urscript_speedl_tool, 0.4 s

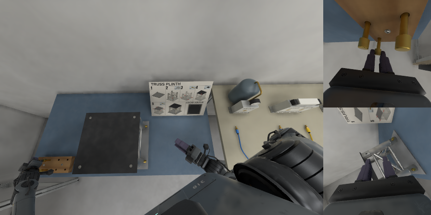R 90 668 45, -76 27 59, 7 94 -34, 34. L -825 805 -56, -69 62 38, -49 0 -87, 17. Base. Camera 1631, 0 93 36, 100 0 0

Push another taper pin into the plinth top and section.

speedl(in_tool([0.000, 0.000, 0.000, 0.00, 0.00, 0.00]), a=5) # right
rq_move(164) # right
speedl(in_tool([-0.008, 0.000, -0.006, 0.00, 0.00, 0.00]), a=5) # left
rq_move(226) # left
set_base([0.000, 0.000, 0.000])
